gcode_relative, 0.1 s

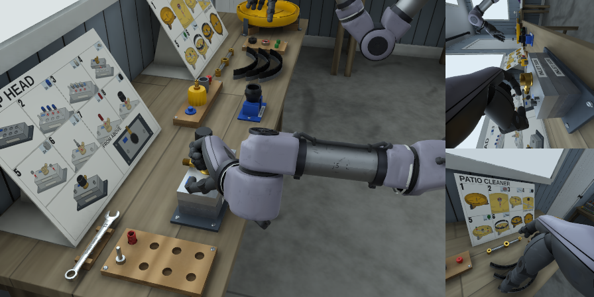R 554 -177 1076, 28 18 -94, 62 -78 3, 96, tips 15 -12 123, 26 105 124, 5 106 125, -16 106 122, -40 102 103. L 563 459 958, 82 -14 -56, 1 97 -23, 13, tips 16 -27 108, 23 -66 110, 5 -44 74, -11 -40 66, -27 -38 59. Base. Camera 339 1052 1474, 21 -78 -59, -97 -26 0

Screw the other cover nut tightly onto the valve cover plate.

T2 G91 G1 X-0.4 Y0.5 Z1.7 A-0.9 B4.6 C4.5 S12.8
